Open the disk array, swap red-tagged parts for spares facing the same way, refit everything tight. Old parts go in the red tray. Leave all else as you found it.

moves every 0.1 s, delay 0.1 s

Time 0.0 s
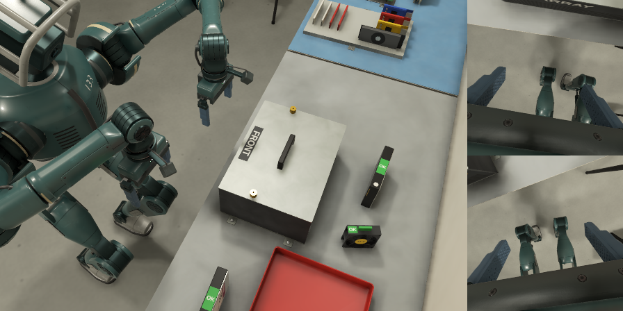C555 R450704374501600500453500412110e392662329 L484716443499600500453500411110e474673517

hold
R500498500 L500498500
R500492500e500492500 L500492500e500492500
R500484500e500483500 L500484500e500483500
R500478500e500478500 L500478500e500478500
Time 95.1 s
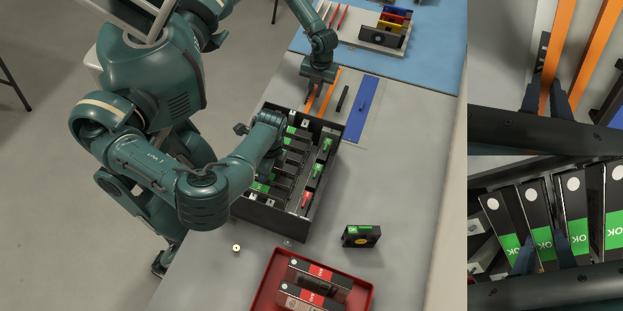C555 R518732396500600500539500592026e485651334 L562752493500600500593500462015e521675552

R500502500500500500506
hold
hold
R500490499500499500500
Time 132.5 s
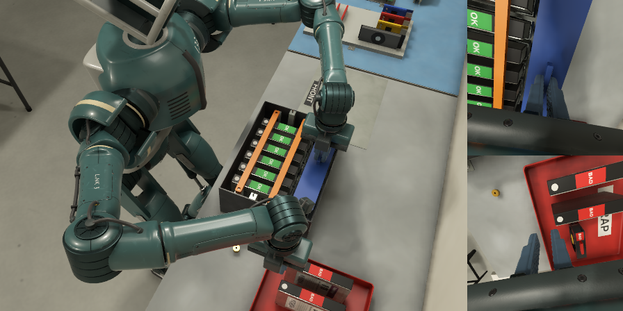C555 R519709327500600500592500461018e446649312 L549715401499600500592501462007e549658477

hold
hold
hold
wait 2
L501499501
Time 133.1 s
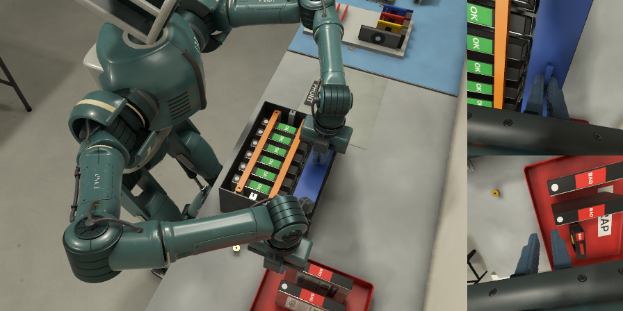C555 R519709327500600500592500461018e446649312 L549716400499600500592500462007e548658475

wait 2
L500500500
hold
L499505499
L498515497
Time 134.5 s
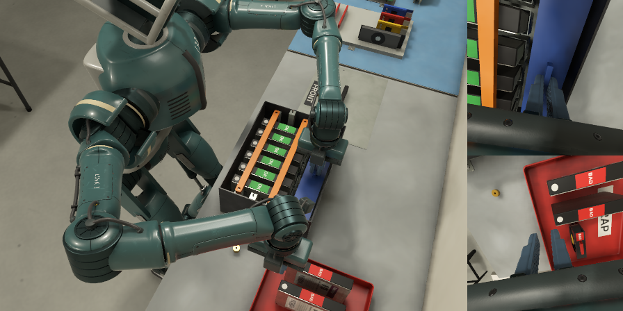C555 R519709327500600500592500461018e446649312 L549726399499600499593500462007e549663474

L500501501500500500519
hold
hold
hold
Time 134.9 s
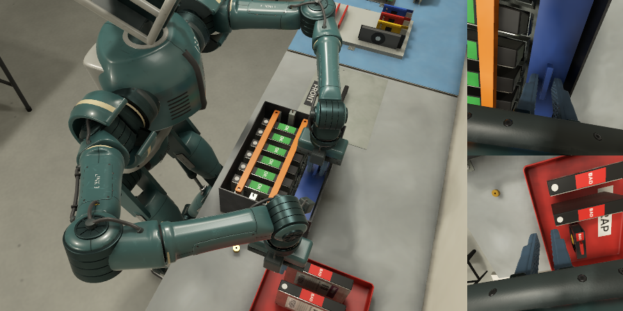C555 R519709327500600500592500461018e446649312 L549727399499600499593500462025e549664475

hold
hold
L500491501
L501476502
L505468509500500500514
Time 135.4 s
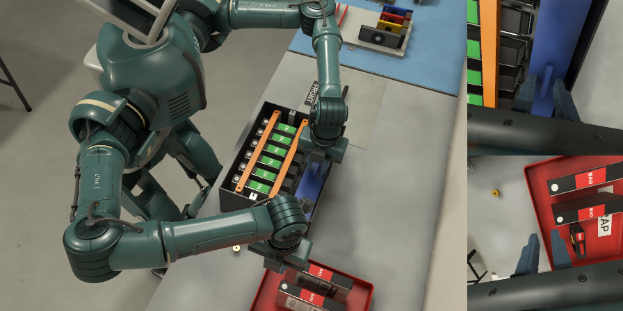C555 R519709327500600500592500461018e446649312 L549724400499600499593500462026e549663475

L509471520
L514482534
L520494547e503496543
L523503554501500500500e501501550
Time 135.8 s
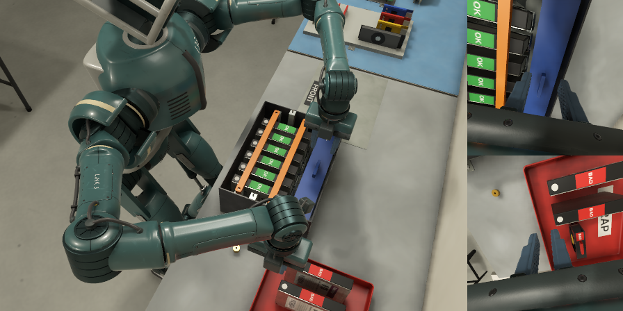C555 R519709327500600500592500461018e446649312 L553713411500600499592500462040e550658484

L523506555e498505551
L523508555e495508549
L524511555e492509546
L524515555e489510545
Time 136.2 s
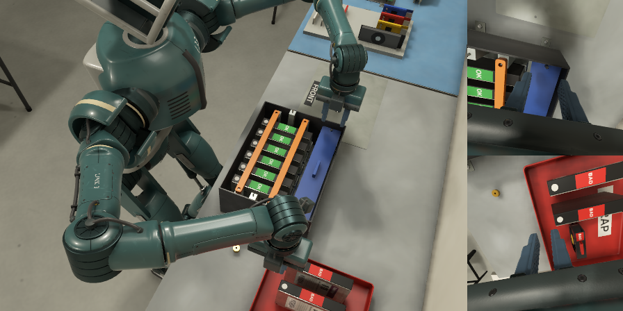C555 R519709327500600500592500461018e446649312 L564716435500600499592500462040e548659506

L522519553e487512542
L522521552e486512537
L522523552e485511533
L522524551501500500500
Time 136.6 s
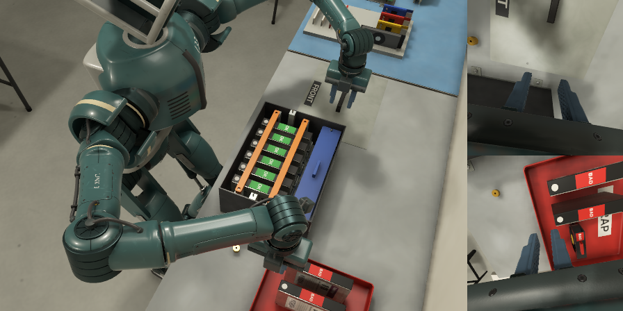C555 R519709327500600500592500461018e446649312 L574725459500600499593500462040e543664525

L522523551
L520521547
L516518540
L511512527
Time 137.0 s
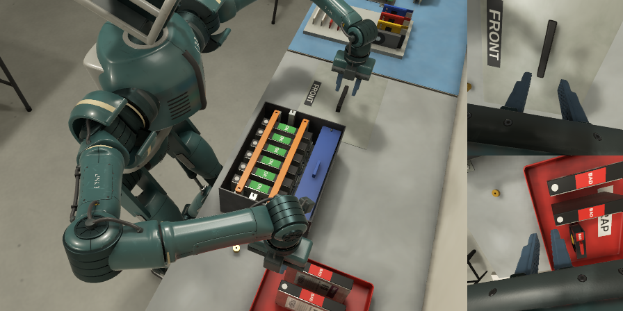C555 R519709327500600500592500461018e446649312 L582734480500600500593500462040e536669537

L505505511
hold
hold
L500500500
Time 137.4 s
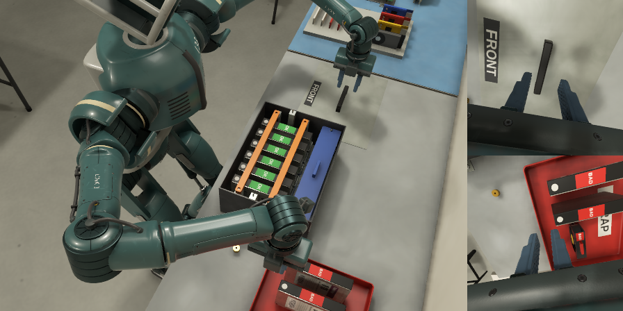C555 R519709327500600500592500461018e446649312 L584737485500600500593500462040e534671540

L500502500
L498511500
L496521500
L497527500
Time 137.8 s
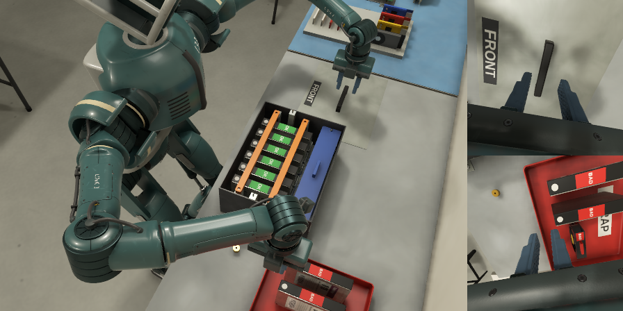C555 R519709327500600500592500461018e446649312 L584740485500600500593500462040e534671540

L498526500500501500500
L499521500
L500515501
L500508501
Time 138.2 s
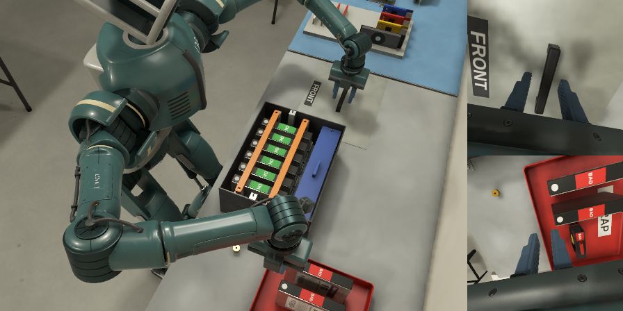C555 R519709327500600500592500461018e446649312 L583750485500600500592500461040e535675539

hold
hold
L500500500500500500460
hold
hold
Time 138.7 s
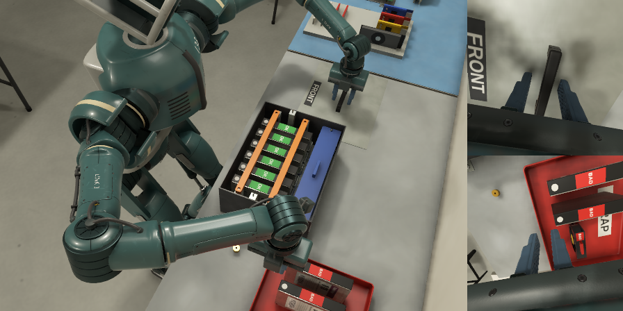C555 R519709327500600500592500461018e446649312 L583752485500600500592500461035e535675539

hold
hold
hold
hold
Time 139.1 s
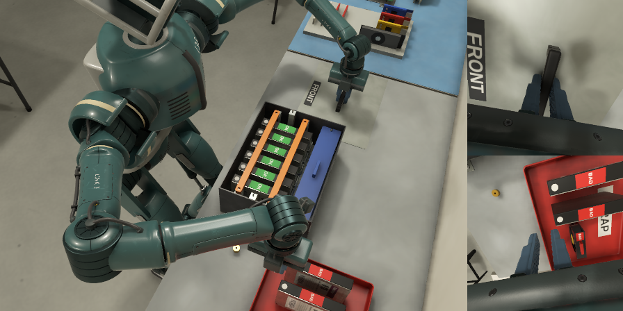C555 R519709327500600500592500461018e446649312 L583752485500600500592500462014e535675538

L500500500500500500500
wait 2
L499486499e500493501
L498471497e497488502
L497455493e498485502
L494445491
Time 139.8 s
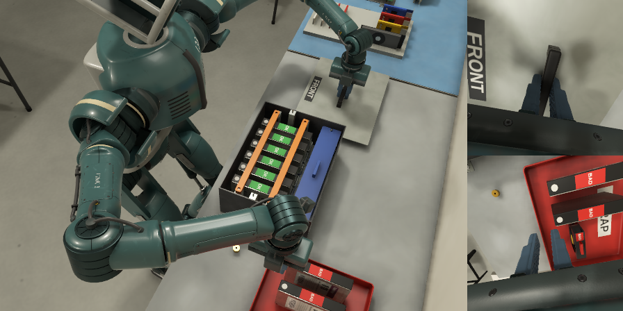C555 R519709327500600500592500461018e446649312 L582744484500600500592500462014e534673539

L494441489
L493443488
L490446484
L486452480500499500500
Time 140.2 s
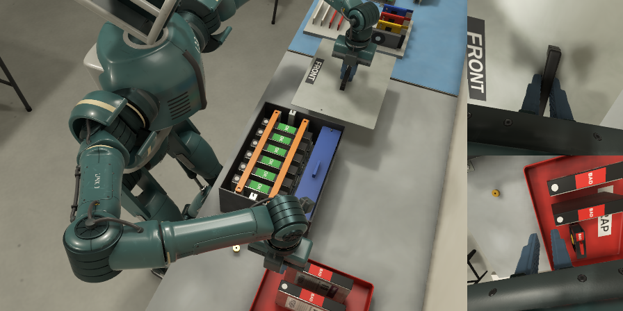C555 R519709327500600500592500461018e446649312 L579719480500600500592500462014e534666539

L480467471
L474482462e509486484
L470494457
L467500454
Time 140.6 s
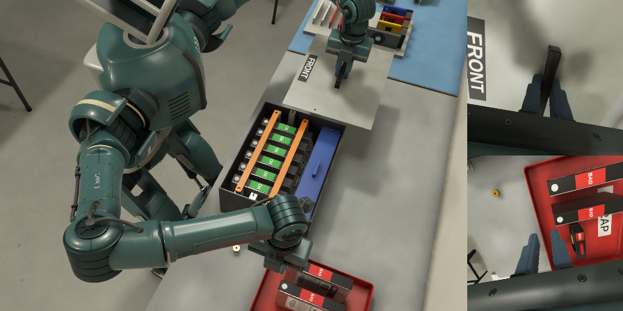C555 R519709327500600500592500461018e446649312 L570707466500600501593500462014e537660534

L466503453499501501500
L466502453
L466502453499500500500e513491463
L466503452e512490459
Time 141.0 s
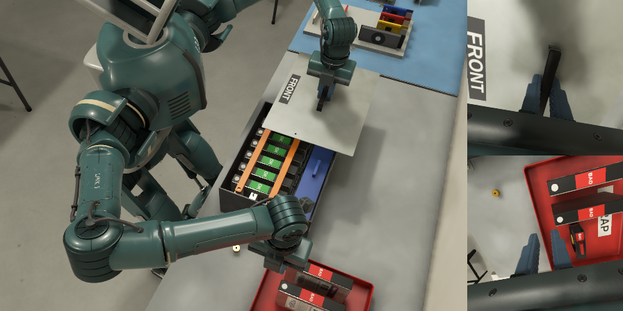C555 R519709327500600500592500461018e446649312 L555709445500600500593501462014e543658521

L466502453e510491455
L467502453e508493453
L467503453e505495451
L467504454e502497450
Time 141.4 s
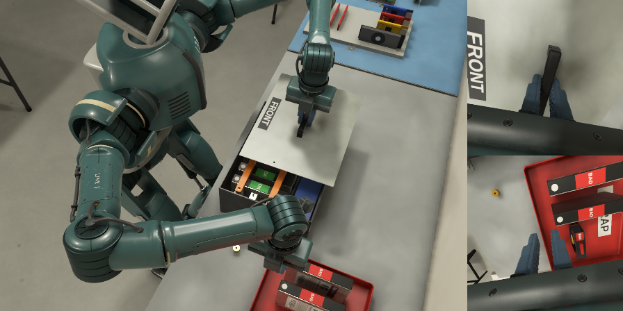C555 R519709327500600500592500461018e446649312 L540710424500600500593500462014e548654502

L472505461e499498457
L479505470e498500468
L488503484e498500482
L497500495
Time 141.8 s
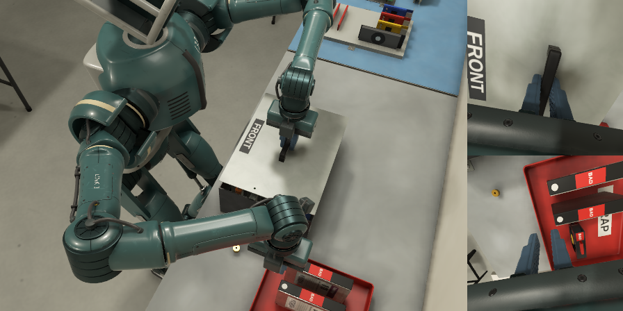C555 R519709327500600500592500461018e446649312 L529713408499600500593501462014e548653482

hold
hold
L500503501
L501508501
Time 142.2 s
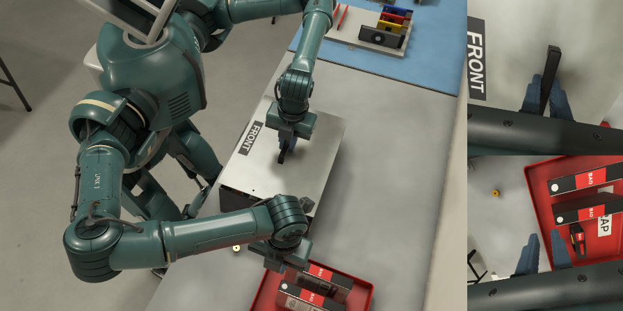C555 R519709327500600500592500461018e446649312 L529713408499600500593500462014e548653481

L501509501
L501508501
L500508501
L500508500
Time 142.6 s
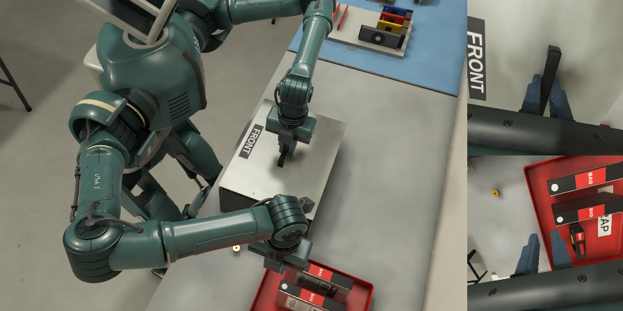C555 R519709327500600500592500461018e446649312 L530718409499600500593501462014e549655481

L500504500
hold
hold
L500501500499500500526
hold
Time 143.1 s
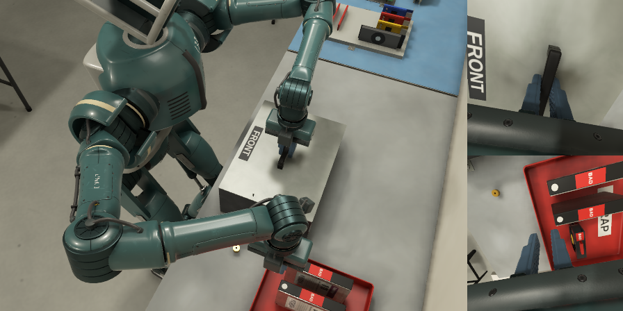C555 R519709327500600500592500461018e446649312 L530720409499600500593501462014e549656481

hold
hold
hold
hold
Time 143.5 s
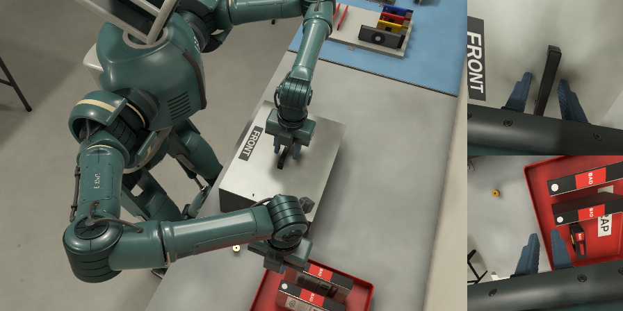C555 R519709327500600500592500461018e446649312 L530720409500600500593500462040e549657481

R497505504500490500514 L500492501
R492513512500472500500 L500477503500499500500
R487520518500458500500 L501470509500494500492
R484524521500451500500e493509496 L502475518500488500500
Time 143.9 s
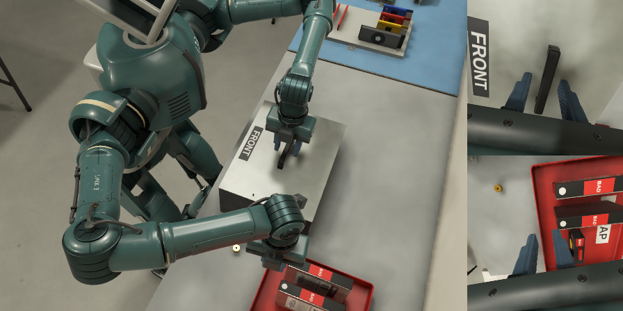C555 R517712330500600500598500479027e445651312 L530715409500600500593500463040e549654482

R484524522501448500500e495508497 L503487531500481500500
R484524523501447500500 L505499545500472500500
R484524523501448500500 L506505554500466501500
R484525523500448500500 L507505559500463501500e490501561
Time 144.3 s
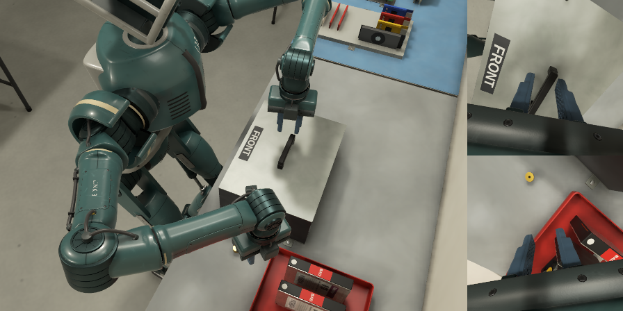C555 R510722339500600500585500553032e443655310 L531709422500600499600500491032e548651496

R484525522500448499500 L507505561501462500500e484502563
R484524521501448500500 L506506560501463500500e479508562
R484523521501449500500 L506514557500465501500e475515559
R486522520501453500500 L506526551500468501500e475523551
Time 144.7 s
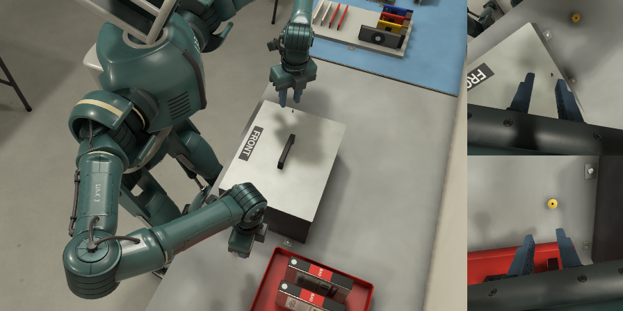C555 R503734349500600500521500598032e443659309 L534711449500600499589500546032e541653524

R490516515500465500500 L505539542501474500500e479527539
R495507507500484500500 L504549533501480500500e483527527
L502550524501485500500e488522518
L501542519501489500500
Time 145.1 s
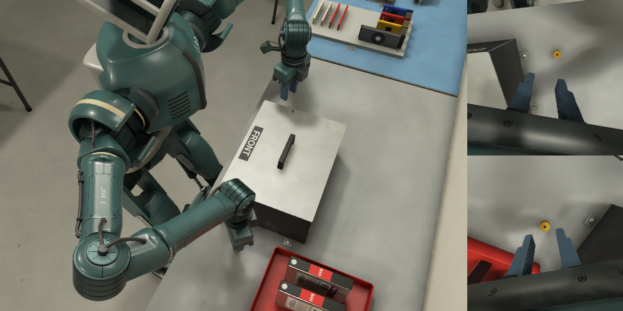C555 R499740355500600500470500596032e445661309 L536728467500600499563501578032e531664542

R500500500500500500500 L501528513500493499500
L501512506500497499500
hold
hold
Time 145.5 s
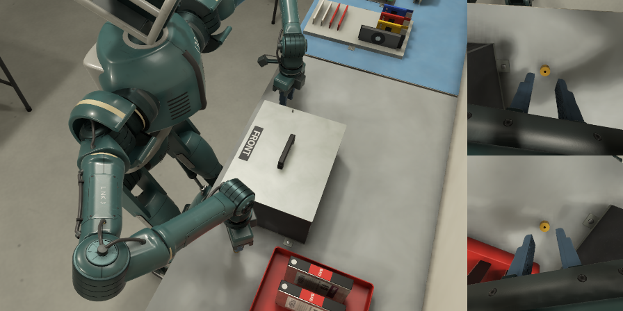C555 R499740355500600500470500595032e445662309 L536740473500600500553500585032e528669546

hold
R501509500 L500509500
R501519499e506504500 L500519500
R500524499 L500524500
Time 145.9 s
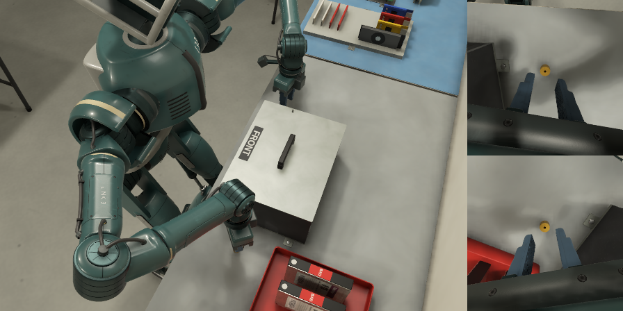C555 R499742355500600500470500596032e446662309 L536742473500600500553500585032e528670546

R500523500 L499523500
R500518501e502513498 L499518500
R500511500e500513499 L500512500
R500505500
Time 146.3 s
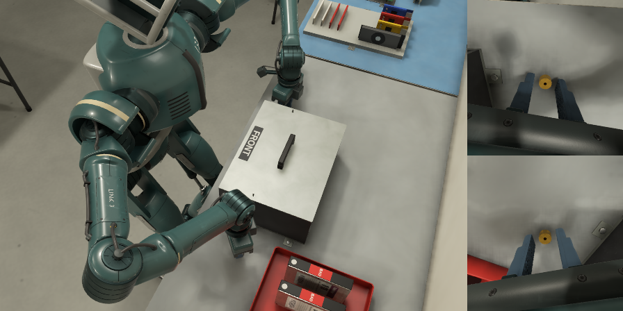C555 R499751355500600500470500596032e448666309 L536751473500600500553500585032e530672544

L500501500
hold
R500500500501500500468 L500500500500500500468
hold
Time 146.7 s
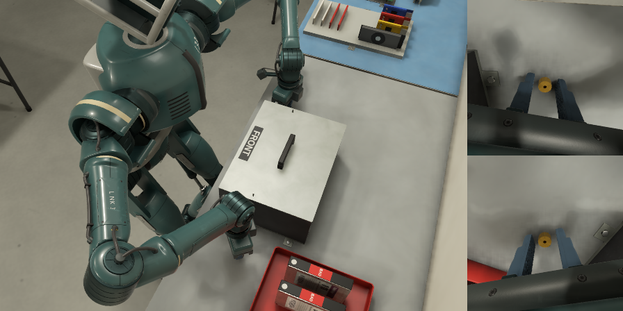C555 R499753355500600500471500596032e448668309 L536753473500600500553500585032e530673544

hold
hold
hold
hold
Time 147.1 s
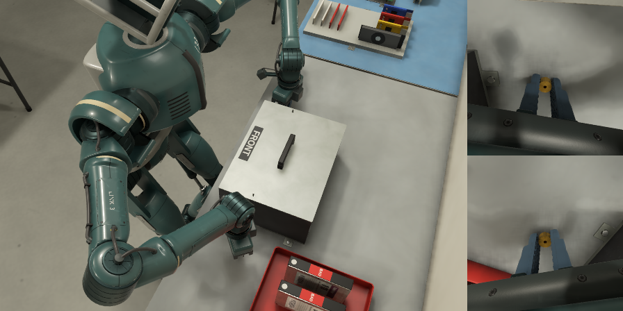C555 R499753355500600501471499596017e448668309 L536753473500600500553500585016e530673544

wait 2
R501485501500495500500 L500490499500498500500
R502470503500486499500 L500479497500495500500
R503464506500470499500 L501468491500485500500
R505465509500456500500 L501460484500474501500e508483489
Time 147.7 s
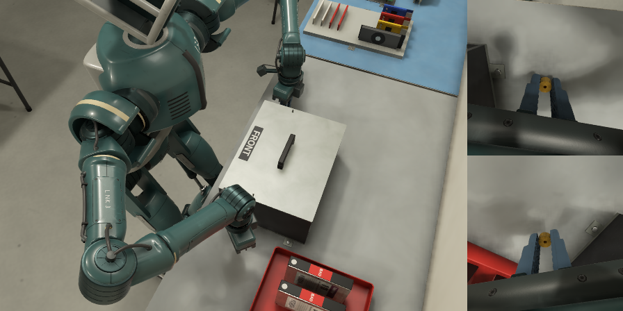C555 R500744356501600501456500590017e447666309 L536747472500600500548500588016e530672544

R506466512500449500500 L501455479500467501500
R506469512500447500500 L501454477500464500500
R505470512500447500500e508486505 L500454475500461500500
R506469512500447500500e507485505 L501455474500458501500e512475475
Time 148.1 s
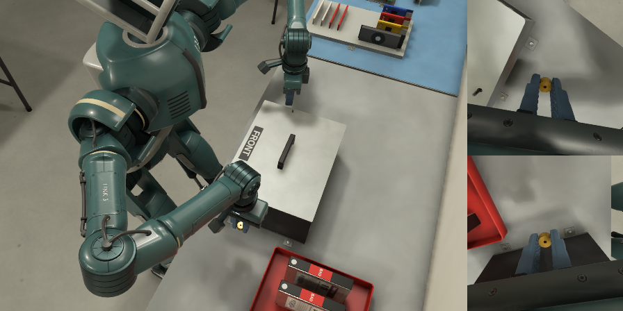C555 R502730361500600500406500533017e449660310 L536727463500600500499500600016e534664539

R506471511500447500500e508488505 L501462473500455501500e510474474
R506474511500446500500e508490505 L501469471500453500500e511476472
R506480512501447500500e509492505 L501479472500455500500e510481473
R506484512501447499500e511494505 L501486476499460500500e505483477
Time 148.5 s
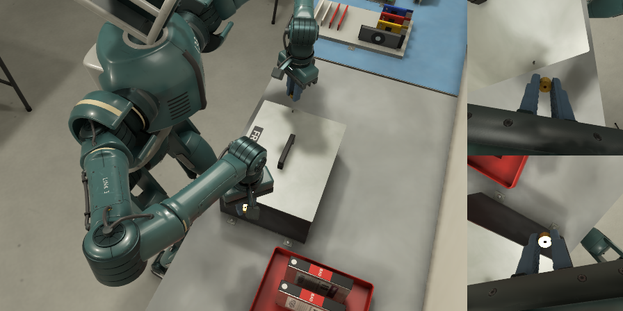C555 R504717366500600500411500455017e452654312 L537711451500600500436500577016e539653527

R506487512500447499500e511497505 L500493486499476500500e503491487
R505489512500447500500e513499505 L500498496500492500500
R506491512500447500500e513499505
R506491512500447499500e513499506
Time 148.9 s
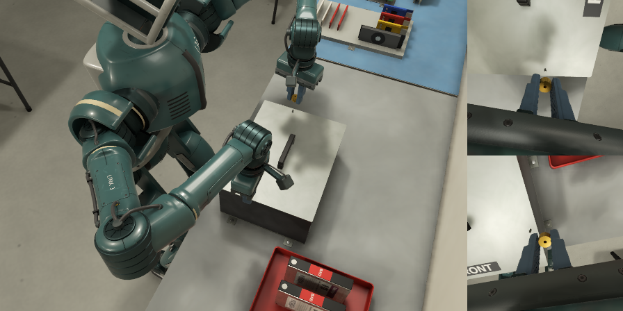C555 R507712371500600500471500404017e457652315 L537708445500600500416500555016e541649521

R506491512500447499500e513500506
R505492511500451500500e512501505
R503495507500469500500e507500503
hold
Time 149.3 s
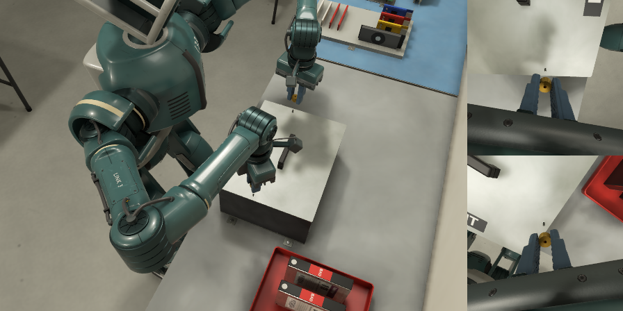C555 R509708376500600500543500410017e463652317 L537708446499600500417500555016e541649521

hold
R500500500500500500500
hold
R500502500 L500502500
R500508500 L500510500
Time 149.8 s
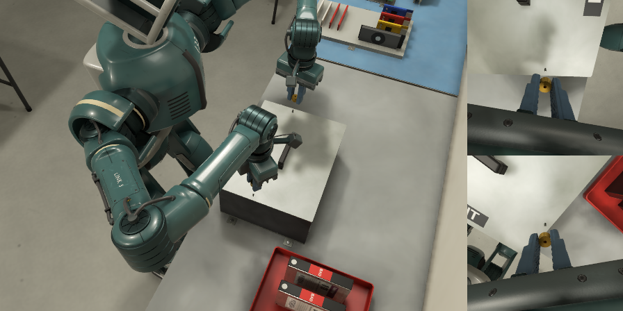C555 R509708377501600500546500411017e463652317 L537708446500600500417500555016e541649521

R500515500 L500519500
R501517500 L500520500
R500514500 L500516500
R499512500 L500514500
